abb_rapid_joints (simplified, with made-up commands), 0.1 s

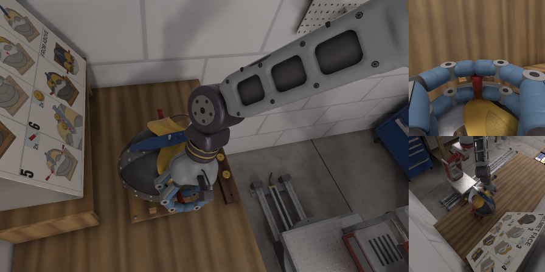R joints 34 50 93 38 40 -61, 755 -263 172, 26 31 -91, 96 -10 24, 0, tips 18 -8 130, 18 4 130, -18 13 131, -18 -11 130. Torso joints 559. Base. Camera 821 -115 702, -26 -49 -83, -95 26 15
MoveAbsJ [34.0,50.2,93.2,38.3,40.4,-60.9], v10, fine, tool0;
g_MoveTo 0.0;
Set_thumb [18.2,-7.8,130.4];
Set_index [18.4,4.1,130.3];
Set_middle [-18.4,13.1,131.0];
Set_ring [-18.4,-11.2,130.4];
Set_torso [558.6];
Set_base [0.0,0.0,0.0];

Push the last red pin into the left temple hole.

MoveAbsJ [34.3,50.2,93.0,39.2,41.9,-63.0], v40, fine, tool0;
Set_thumb [18.1,-4.4,128.7];
Set_index [18.4,-0.6,127.0];
Set_middle [-18.4,6.6,127.7];
Set_ring [-18.4,-6.3,127.6];
